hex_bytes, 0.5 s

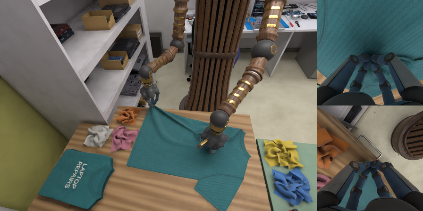R -147 860 798, 0 100 1, 98 0 -18, 1, tips 0 -11 181, 11 1 181, 0 10 182, -14 2 181. L 210 899 440, 0 100 0, -98 0 18, 8, tips 0 16 178, 13 1 180, 1 -11 179, -13 1 179. Base. Camera 1699, -8 74 66, 99 11 0

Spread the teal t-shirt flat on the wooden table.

7FC7FD804800800800FFF80080080080080080080080080080080080078A7C0665800800800FFF800800800800800800800800800800800800800800800
